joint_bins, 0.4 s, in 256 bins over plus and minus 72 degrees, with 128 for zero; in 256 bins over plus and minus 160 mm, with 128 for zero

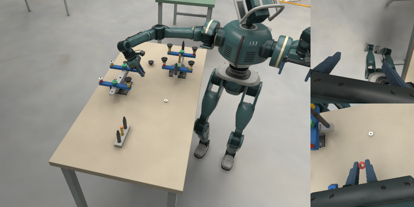R joints 83 72 -77 64 112 -109 66, 420 -486 158, -18 46 -87, 93 37 0, 17. L joints 3 123 29 120 -45 97 -139, 289 300 344, 0 0 -100, 0 -100 0, 110. Torso joints 407. Base. Camera 1501 198 1065, -65 -36 -67, -49 87 1

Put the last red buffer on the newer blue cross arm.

127 144 132 129 132 132 142 0 128 128 128 128 128 128 128 255 128 128 128 128
